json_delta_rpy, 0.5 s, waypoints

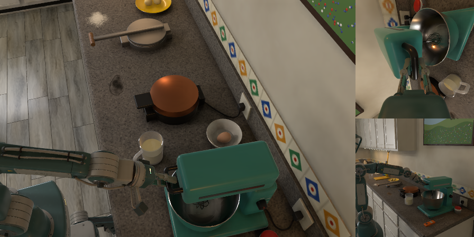R 513 -135 295, 78 -16 -60, -60 5 -80, 13. Base. Camera 414 -500 1123, 18 55 -81, 95 -31 0

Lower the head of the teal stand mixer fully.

{"arm": {"position": {"x": -3.5, "y": 1.7, "z": -12.3}, "rotation": {"roll": 0.9, "pitch": 0.8, "yaw": 0.0}, "grip": 0.00}, "base": {"forward": 0.0, "left": -0.2, "turn_left": 0.0}}
